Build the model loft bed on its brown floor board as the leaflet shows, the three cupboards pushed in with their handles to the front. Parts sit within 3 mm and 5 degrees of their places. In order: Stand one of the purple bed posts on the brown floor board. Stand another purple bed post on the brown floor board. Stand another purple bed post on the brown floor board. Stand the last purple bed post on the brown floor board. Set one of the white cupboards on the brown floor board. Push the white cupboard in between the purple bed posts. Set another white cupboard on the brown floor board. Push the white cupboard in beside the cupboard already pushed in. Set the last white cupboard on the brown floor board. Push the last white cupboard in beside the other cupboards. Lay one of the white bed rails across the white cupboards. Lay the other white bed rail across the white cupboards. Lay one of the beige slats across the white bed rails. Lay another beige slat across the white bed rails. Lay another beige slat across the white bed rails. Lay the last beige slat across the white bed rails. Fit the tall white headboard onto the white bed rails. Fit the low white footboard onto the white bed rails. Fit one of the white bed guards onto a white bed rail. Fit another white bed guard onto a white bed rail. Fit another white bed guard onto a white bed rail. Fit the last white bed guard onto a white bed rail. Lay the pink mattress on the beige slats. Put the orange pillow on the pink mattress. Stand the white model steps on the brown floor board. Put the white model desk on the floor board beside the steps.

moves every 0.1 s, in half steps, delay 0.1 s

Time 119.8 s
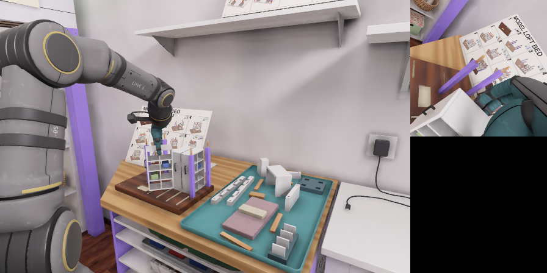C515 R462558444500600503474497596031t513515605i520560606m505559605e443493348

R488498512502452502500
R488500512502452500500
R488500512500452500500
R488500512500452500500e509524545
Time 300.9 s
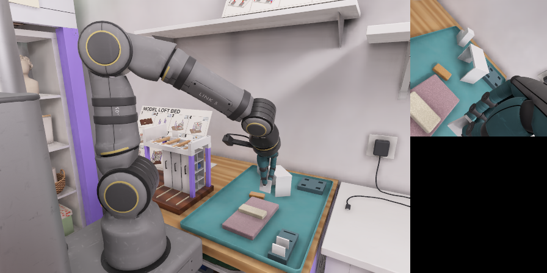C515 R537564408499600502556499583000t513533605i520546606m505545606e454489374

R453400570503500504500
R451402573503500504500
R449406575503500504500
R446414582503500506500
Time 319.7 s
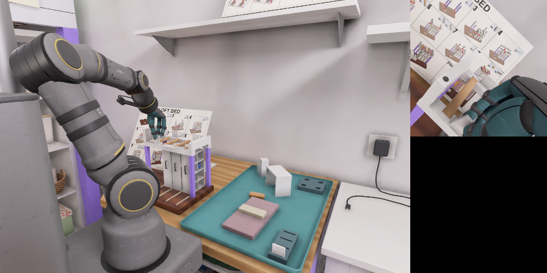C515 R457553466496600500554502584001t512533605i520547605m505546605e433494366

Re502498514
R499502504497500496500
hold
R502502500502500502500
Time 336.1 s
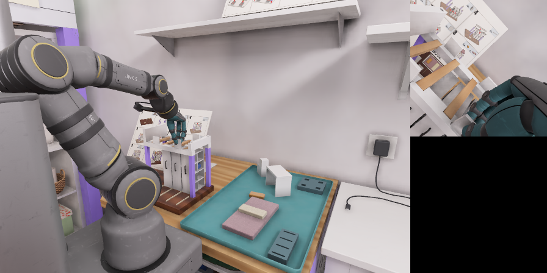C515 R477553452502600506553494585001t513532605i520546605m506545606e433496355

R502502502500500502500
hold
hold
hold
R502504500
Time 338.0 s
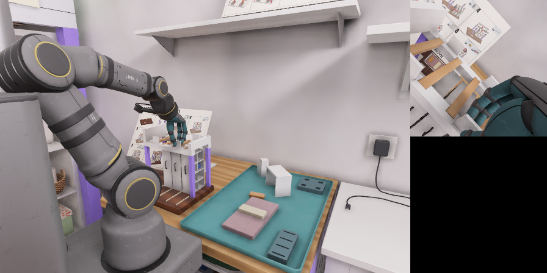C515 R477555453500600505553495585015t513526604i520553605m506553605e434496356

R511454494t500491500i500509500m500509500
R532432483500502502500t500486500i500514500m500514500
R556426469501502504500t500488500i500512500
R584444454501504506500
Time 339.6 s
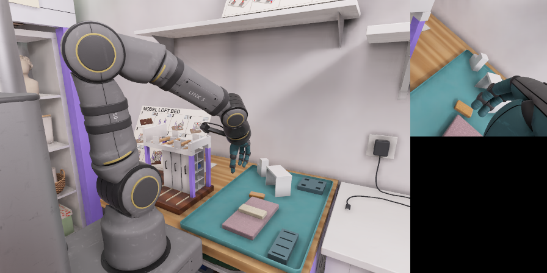C515 R525569425490599509558499582044t513511604i520568605m506568605e455489360

R557606466
R543594475500502500500
R526578486
R513548494
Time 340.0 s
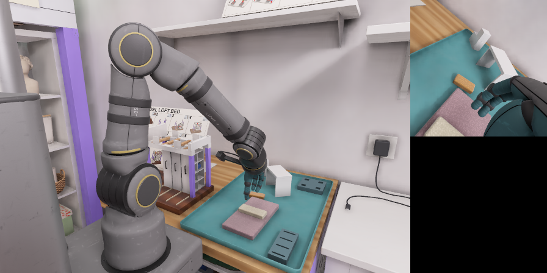C515 R534588419488599509559500581044t513511604i520568605m506568605e471489377

R506524499
hold
hold
hold
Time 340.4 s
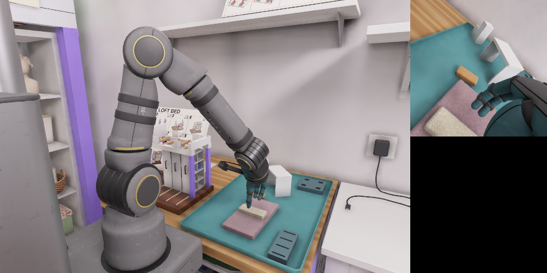C515 R535591419489599509559499581044t513511604i520568605m506568605e473490380

hold
hold
R500500500
R498500500
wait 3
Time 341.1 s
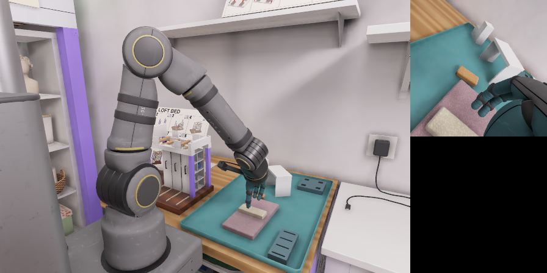C515 R534591419489599509559499581044t513511604i520568605m506568605e473490379

R500514500
R500530500
R500542500
R502542502e528512526
R502528500e521508515
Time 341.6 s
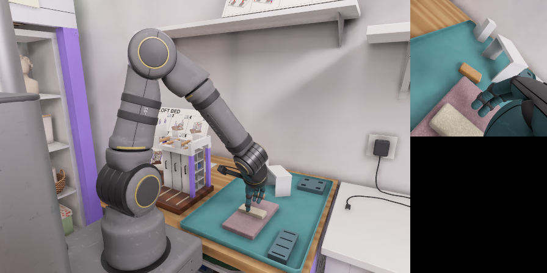C515 R534596419489599509559499581044t513511604i520568605m506568605e476491384

R502514500
R500504500
Rt500504500i500497500m500497500
Rt500506500i500495500m500495500
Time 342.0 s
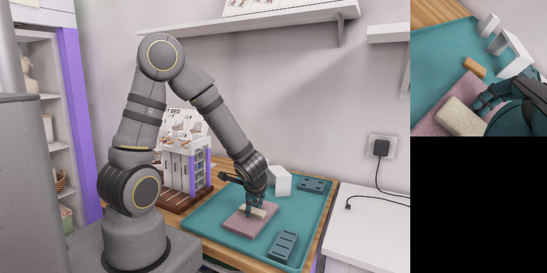C515 R534598419489599509559499581044t513511604i520568605m506568605e478492385

Rm500495500
Rt500505500i500495500m500495500
Rt500504500i500495500m500495500
Rt500504500m500495500
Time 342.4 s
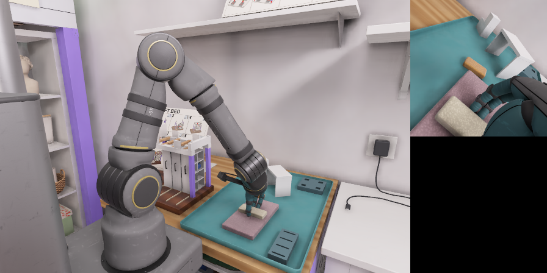C515 R534598419489599509559499581033t513517604i520562605m506562605e478492385

Rt500501500i499500500m499499500
Rt500502499
hold
Rt500504499i500498500m500498499
hold
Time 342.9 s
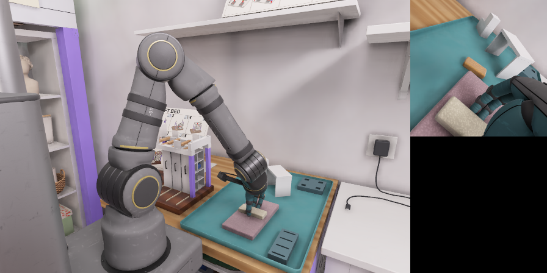C515 R534598419489599509559499581032t513517604i519561605m505561605e478492385

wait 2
R500498500
R500494500
R500492500
R502488502
R502484502
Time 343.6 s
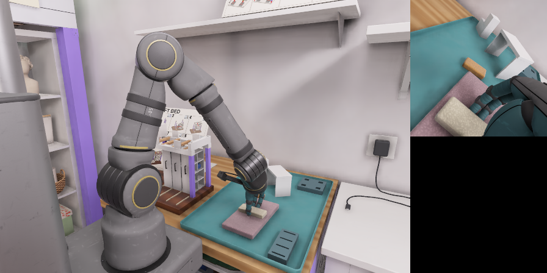C515 R534598419489599509559499581031t513517604i520561605m505561605e477492384

R502476500
R500472500
R500478500
hold
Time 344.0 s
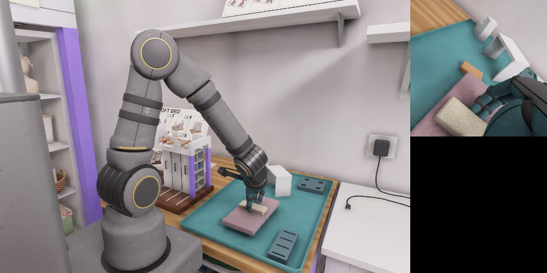C515 R534594419489599509559499581031t513517604i520561605m505561605e474490381

R502496500498500500500
hold
hold
hold
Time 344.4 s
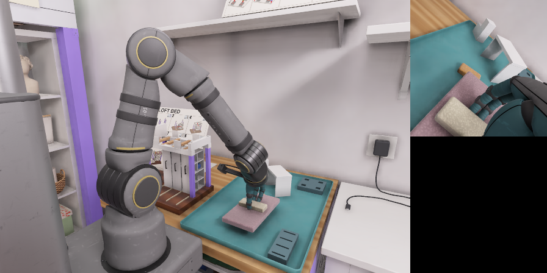C515 R534593419489599508559500581031t513517604i520561605m505561605e474490380

R489476510500494500500
R477448522500486500500
R465414534502478502500
R458396539502472502500
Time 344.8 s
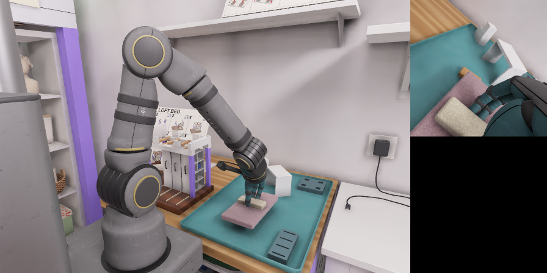C515 R532588421489599508555499583031t513517604i520561605m505561605e469489375

R452384542500468502500
R450380543500466500500
R450378543498466500500
R450378543500466502500
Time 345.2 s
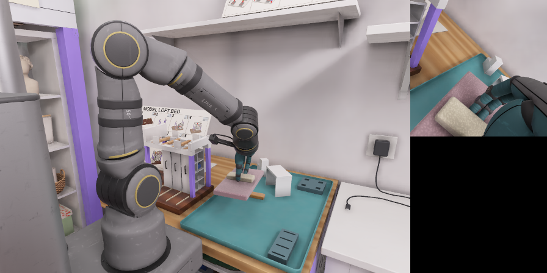C515 R524568428487599506539499592031t513517604i520561605m505561605e461489364

R449378545500466502500
R447378547500464502500
R445382549500462502500
R442388552500458502500
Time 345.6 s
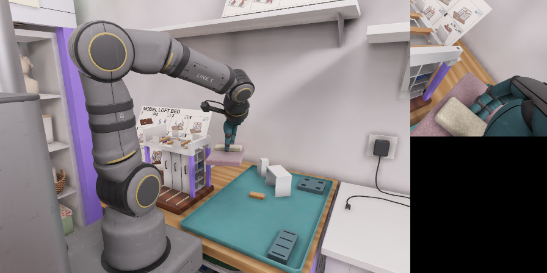C515 R516550435486599504522499598031t513517604i520561605m505561605e458489361

R440408554500454502500
R438428557500452502500
R440456554501452504500
R442476554501450504500
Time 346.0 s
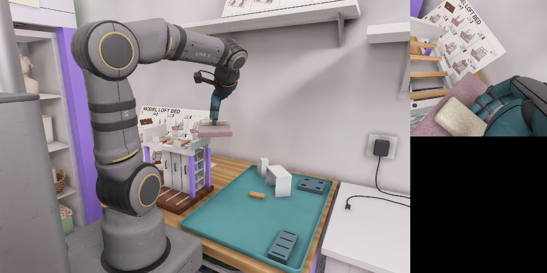C515 R506533443486599500496500600031t513517604i520561605m505561605e460489364

R444492552500450502500
R444498552502450502500
R443500550502452502500
R443500550500452502500
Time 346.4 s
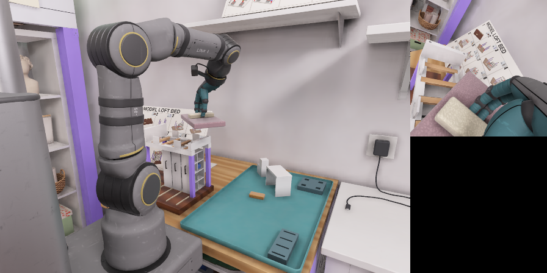C515 R494530453485599495464499593031t513517604i520561605m505561605e464488373

R443502550500452502500
R446504551500450502500
R445510549500450502500
R449520547500452502500
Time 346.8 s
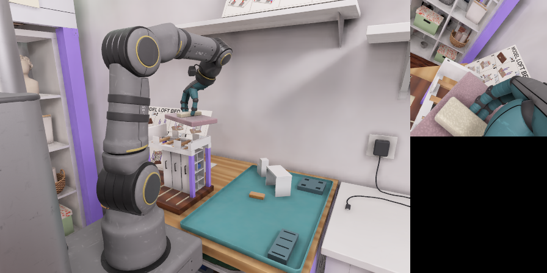C515 R484531462487599491439499579031t513517604i520561605m505561605e467490383

R454538540500454502500
R463554534500460502500
R475562522500470502500
R486558512
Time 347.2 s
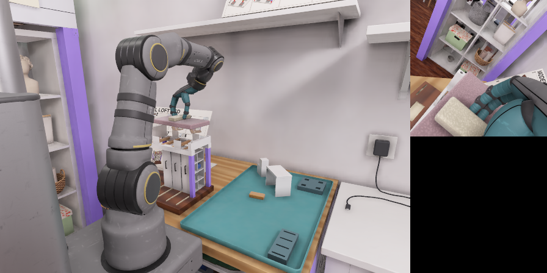C515 R477538468489599487420498560031t513517604i520561605m505561605e469492392

R495540505
R498520500500498500500
R502506500
hold
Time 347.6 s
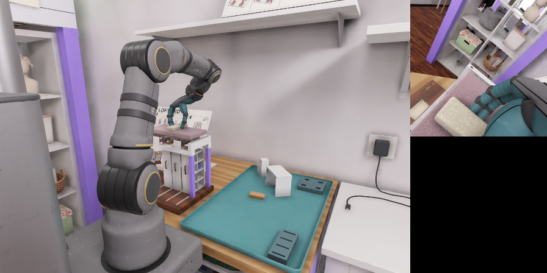C515 R475544470489599487417498556031t513517604i520561605m505561605e469493394

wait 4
R502498500
hold
hold
R498502500
R492504503
R491506506
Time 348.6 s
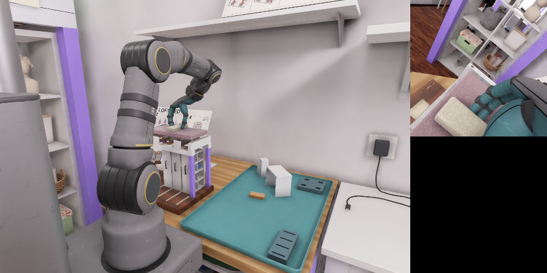C515 R475544470489599487417498556031t513517604i520561605m505561605e469493394

R493504505
R496504503
R498504502
R500506500
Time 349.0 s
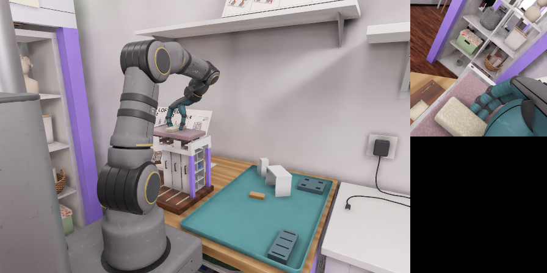C515 R474545470489598487417498556031t513517604i520561605m505561605e469493394

R502508500
R502508500
R502508500
R502506500
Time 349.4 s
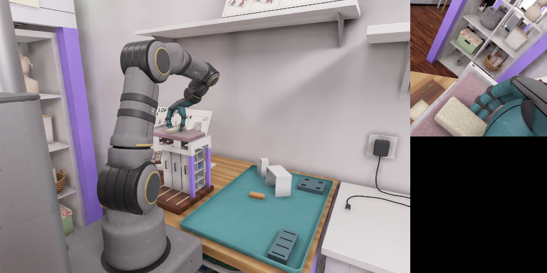C515 R474547470489599487417498556031t513517604i520561605m505561605e469493394

hold
hold
hold
R502508500
R502518500
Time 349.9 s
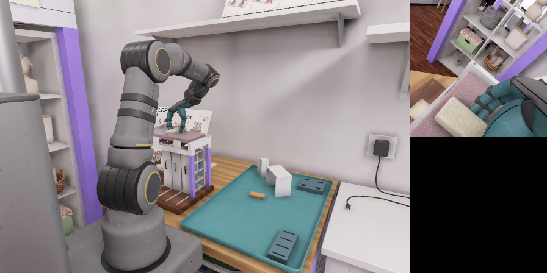C515 R474548470489599487417498556031t513517604i520561605m505561605e469493394

R502526500
R500526500t500502500
R500520498t500501500i500499500m500499500
Rt500499500i500501500m500501500
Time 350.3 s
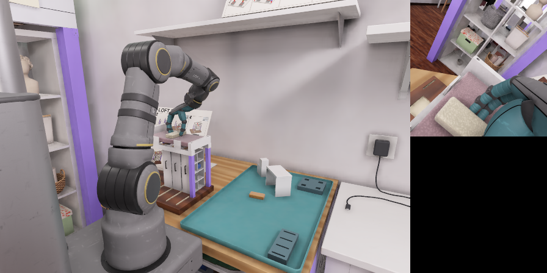C515 R474552470489598487417498556032t512516604i520561605m505561605e469493395

R502502500t500499500i500502500m500502500
Rt500498500i500503500m500503500
Rt500497500i500503500m500503500
Rt500496500i500505500m500505500
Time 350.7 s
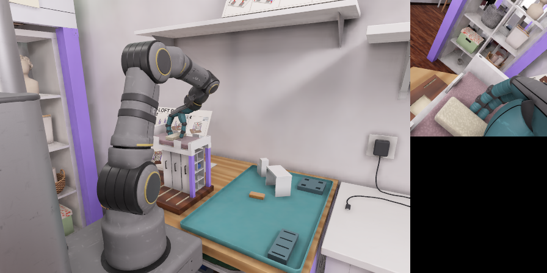C515 R474552470489599487417498556037t512515604i520564606m505564605e469493395

hold
hold
hold
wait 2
R506476497t501495500i500505500m500505500
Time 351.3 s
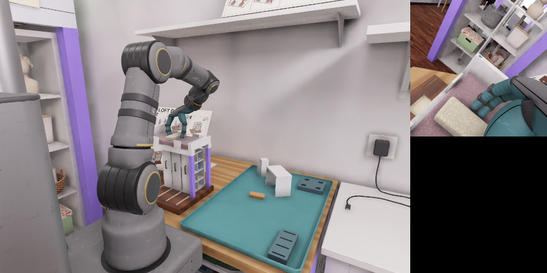C515 R474552470489599487417498556043t512512604i520567606m505567605e469493395

R515454495t501490500i500510500m500510500
R541436489502498498500
R568434481504496497500t500494500
R595450472505494495500
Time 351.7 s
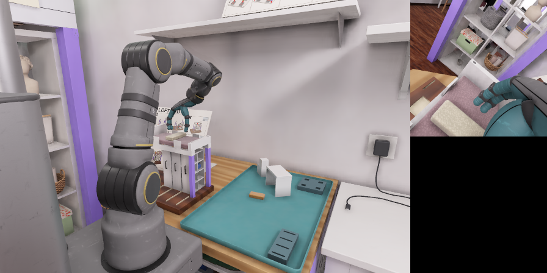C515 R479544469490599488417498556062t513503604i520577606m505577605e470493394

R610472468507494495500
R622490466507492495500
R624500464505492495500
R622518464505492495500
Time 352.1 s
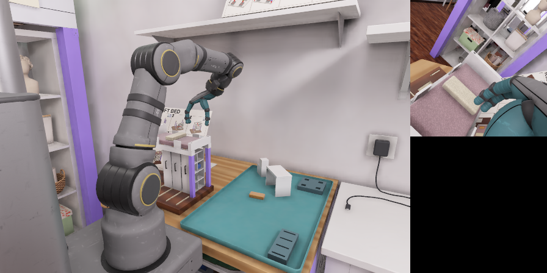C515 R499540464493599492414499552063t513502604i520577606m505577605e476495397

R614538467505494495500
R605562471505494495500
R595580472506494497500
R585594474506494497500
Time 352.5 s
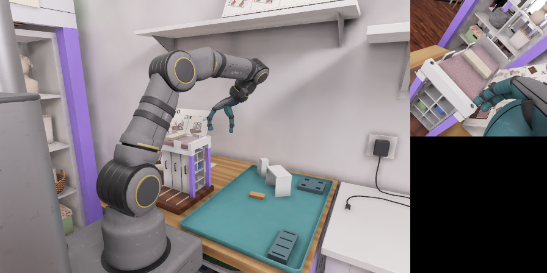C515 R517549458496600495413499548063t513502604i520577606m505577605e485500400

R577600477
R573604478503496495500e543538526
R572606480503496495500
R570606481503496495500
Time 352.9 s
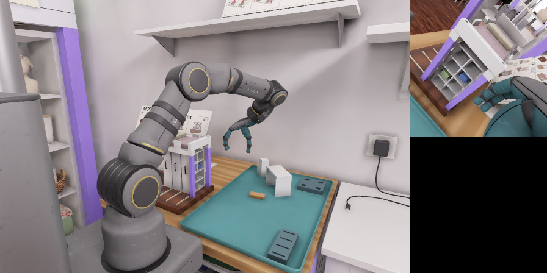C515 R529564455497600497411499546063t513502604i520577606m505577605e491504403

R570606481506496497500
R566604481504496497500
R558600482504496497500
R540590487
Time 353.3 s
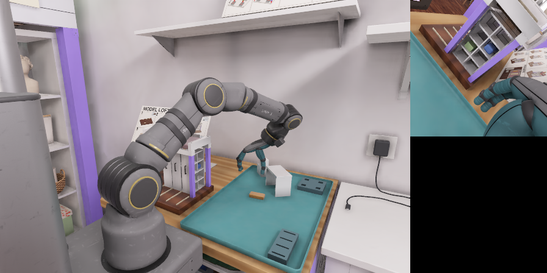C515 R541585452498600499410499544063t513502604i520577606m505577605e502517407

R523574492
R510548496502500498500
hold
hold
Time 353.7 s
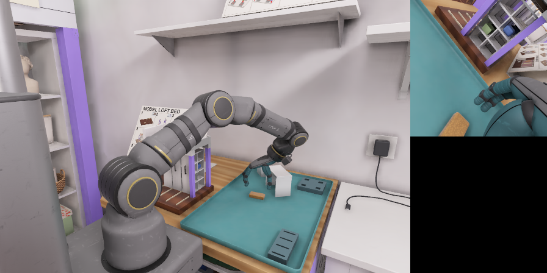C515 R544595451499600500410499543063t513502604i520577606m505577605e505521408

hold
hold
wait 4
R498516500
R498530500
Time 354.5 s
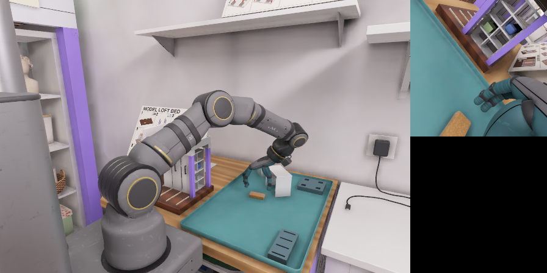C515 R544595451500600500410500543063t513502604i520577606m505577605e505521408

R498542500
R500540500
R500530500
hold
